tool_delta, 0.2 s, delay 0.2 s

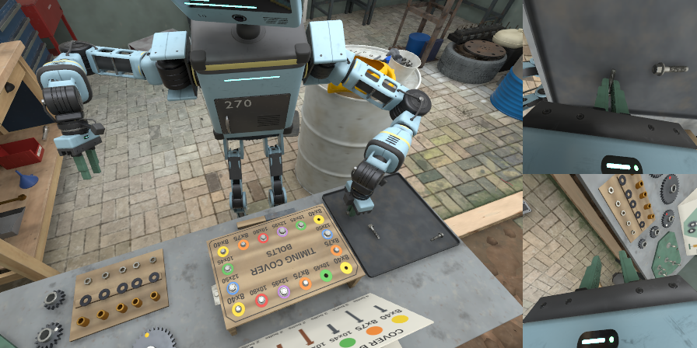R -514 571 494, 5 90 -42, -7 -42 -90, 33. L 308 815 497, 1 100 1, 19 1 -98, 6. Base. Camera 838, -2 77 64, 100 2 0

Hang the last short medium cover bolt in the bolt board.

L500501476500500528494 B500500500
